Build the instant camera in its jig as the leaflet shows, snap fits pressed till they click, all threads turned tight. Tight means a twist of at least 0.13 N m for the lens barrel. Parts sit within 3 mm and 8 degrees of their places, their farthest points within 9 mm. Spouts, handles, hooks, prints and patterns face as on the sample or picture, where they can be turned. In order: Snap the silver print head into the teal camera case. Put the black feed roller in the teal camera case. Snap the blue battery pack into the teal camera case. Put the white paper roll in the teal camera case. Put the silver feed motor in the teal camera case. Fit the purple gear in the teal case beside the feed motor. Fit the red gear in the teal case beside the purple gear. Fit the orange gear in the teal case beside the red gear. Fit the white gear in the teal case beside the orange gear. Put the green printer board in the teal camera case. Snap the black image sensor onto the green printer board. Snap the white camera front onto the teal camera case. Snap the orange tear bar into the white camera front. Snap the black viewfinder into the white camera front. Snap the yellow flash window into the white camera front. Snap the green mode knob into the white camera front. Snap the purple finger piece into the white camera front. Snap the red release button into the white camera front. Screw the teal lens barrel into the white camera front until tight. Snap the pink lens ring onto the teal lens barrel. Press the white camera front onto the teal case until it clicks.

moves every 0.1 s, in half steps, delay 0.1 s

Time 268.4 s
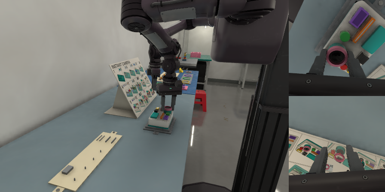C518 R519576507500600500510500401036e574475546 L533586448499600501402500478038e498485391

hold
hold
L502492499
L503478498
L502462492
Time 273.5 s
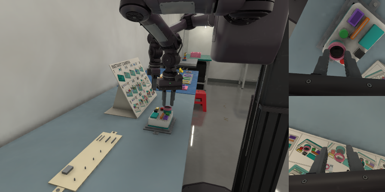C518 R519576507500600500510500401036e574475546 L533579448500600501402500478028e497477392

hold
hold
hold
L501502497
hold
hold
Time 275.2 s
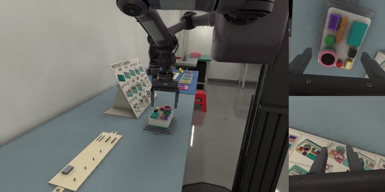C518 R519576507500600500510500401036e574475546 L527580443500600500402500519105e496473387

L487498486500522500500
L492498491500512500500e500490496
L497500495e501492502
L501500497500502500500
hold
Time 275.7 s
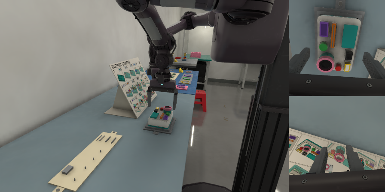C518 R519576507500600500510500401036e574475546 L525580441500600500405500530105e496471386

hold
L501510497501500502497
L501522497
L502534499
L502542499
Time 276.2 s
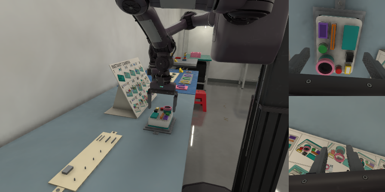C518 R519576507500600500510500401036e574475546 L525583441500600500405500531102e496473386

L503540498
L501532497
L501522497
L502514499
hold
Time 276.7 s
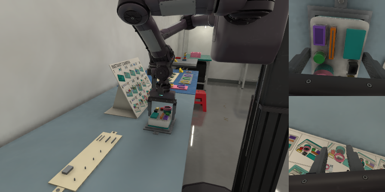C518 R519576507500600500510500401036e574475546 L525593442500600500405500531102e497480388

L501500497
L501498497500500500460
L501498497500500500460
L501498497500500500460
L501500497500500500460
L502500499500500500490
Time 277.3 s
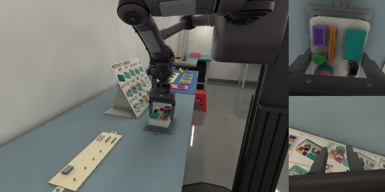C518 R519576507500600500510500401036e574475546 L525593441500600500405500531091e497480388

L502500499500500500490
L501500497500500500490
hold
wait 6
L502496499
L502494499
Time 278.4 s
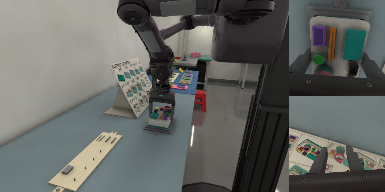C518 R519576507500600500510500401036e574475546 L525593441500600500405500531091e497480388

L502490499
L502488499
hold
L501494497
L501496497
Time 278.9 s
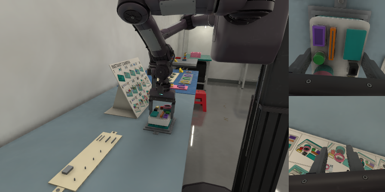C518 R519576507500600500510500401036e574475546 L525591441500600500405500531091e496479388

hold
L502500499
L502504499
L503508498
L502508499
L501506497
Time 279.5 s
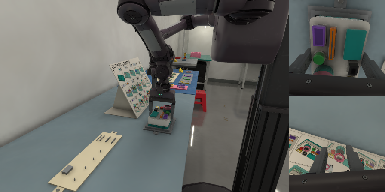C518 R519576507500600500510500401036e574475546 L525592441500600500405500531091e497480388

hold
L501502497e500494504
Le501496506
hold
hold
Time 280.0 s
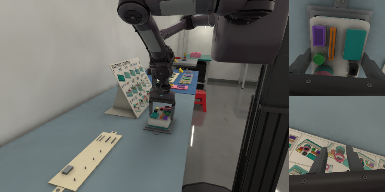C518 R519576507500600500510500401036e574475546 L525593442500600500405500531091e497479389

hold
L501508497
L501516497
L501524497
L501530497
L501530497
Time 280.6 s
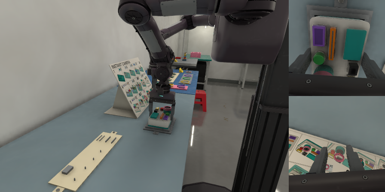C518 R520576507499600500510500401036e574475546 L525593442500600500405500531091e497480389

hold
hold
hold
L501518497
L501508497
L501500497
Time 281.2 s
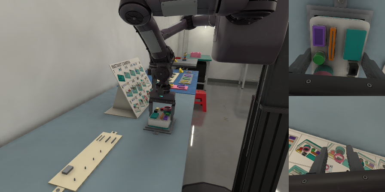C518 R520576507500600500510500401036e573475546 L525593442500600500405500531091e497480389

L501496497
L502494496
hold
hold
hold
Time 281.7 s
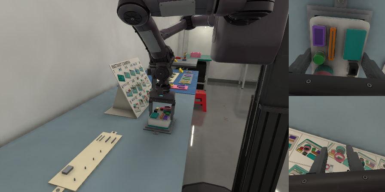C518 R519576508500600500510500401036e574475546 L525593442500600500405500531091e497480388

L502500499
L500504500500500500513
hold
L501500497
hold
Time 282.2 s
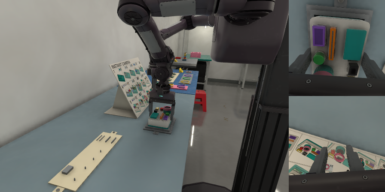C518 R519576507500600500510500401036e574475546 L525593442500600500405500531091e497480389

hold
hold
L502498496
L502488496
L502474499
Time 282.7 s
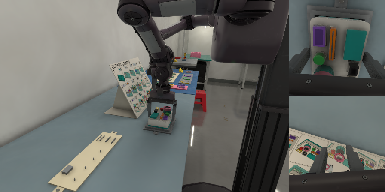C518 R519576507500600500510500401036e574475546 L525592441500600500405500531104e496479388

L502454499
L501434497e497454488
L501420495e499442487
L505416493
L505428493
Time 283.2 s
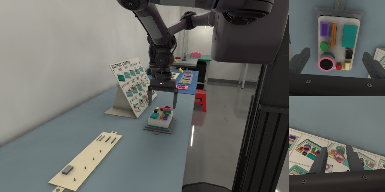C518 R519576507500600500510500401036e574475546 L525576441500600500405500531104e496470386

L505446493
L503464494
L501478495
L501488497
hold
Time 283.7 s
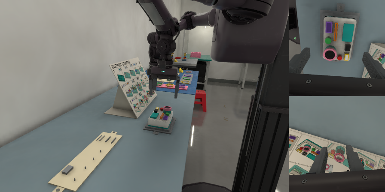C518 R519576507500600500510500401036e574475546 L526565440500600500405500531104e496462381

hold
hold
hold
hold
hold
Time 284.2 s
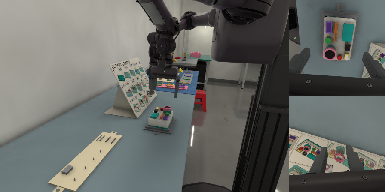C518 R519576507500600500510500401036e574475546 L526565440500600500405500531104e496462381

hold
hold
hold
hold
hold
